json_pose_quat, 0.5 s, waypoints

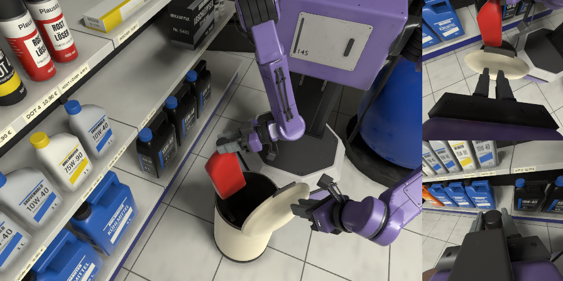R 429 -204 591, 32 -84 -43, -94 -32 -7, 39. L 559 66 611, -30 -59 -75, -83 54 -10, 19. Camera 969 -9 1292, -59 -25 -77, -40 92 1
{"right": {"position": [0.429, -0.204, 0.591], "rotation": [0.285, 0.676, -0.508, 0.452], "gripper": 0.039}, "left": {"position": [0.559, 0.066, 0.611], "rotation": [0.290, 0.430, -0.830, 0.208], "gripper": 0.019}}

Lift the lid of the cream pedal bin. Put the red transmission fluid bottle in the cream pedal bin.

{"right": {"position": [0.434, -0.157, 0.467], "rotation": [0.244, 0.725, -0.528, 0.368], "gripper": 0.030}, "left": {"position": [0.558, 0.066, 0.612]}}
